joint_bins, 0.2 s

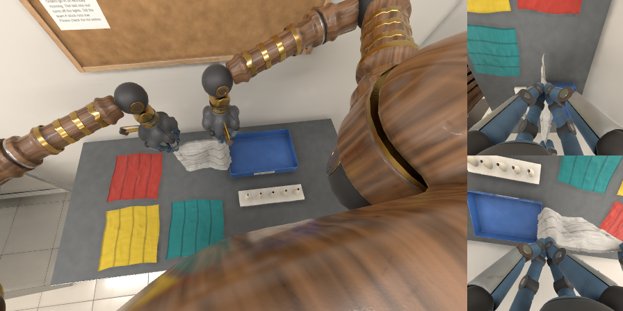R joints 52 89 -113 134 73 -75 52, 469 -181 1186, 0 0 -100, 84 55 0, 0, tips 0 -7 182, 10 0 184, 0 12 185, -10 3 184. L joints 35 69 -99 116 69 -85 -73, 536 6 1162, -2 -11 -99, 91 41 -6, 0, tips 0 7 181, 10 -3 183, -1 -11 184, -10 -1 181. Torso joints 638. Base. Head -28 64. Camera 93 -30 1861, 38 -20 -90, -46 -89 0

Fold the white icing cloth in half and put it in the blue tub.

128 128 128 128 128 128 128 0 128 128 128 128 128 128 128 128 128 128 128 128 128 128 128 128 128 128 128 0 128 128 128 128 128 128 128 128 128 128 128 128 128 128 128 128 128 128
